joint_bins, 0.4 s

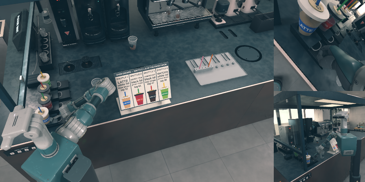R joints 38 84 -76 125 30 -58 90, 375 -336 49, -13 7 -99, 88 -45 -15, 0, tips 33 78 95, 27 109 122, 5 40 64, -10 37 59, -22 38 55. Torso joints 852. Base. Camera -494 188 1438, 30 -57 -77, -88 -47 0

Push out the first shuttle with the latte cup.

150 94 124 114 138 108 110 0 128 128 128 130 129 128 128 128 128 128 128 128 128 128 128 129 128 128 128
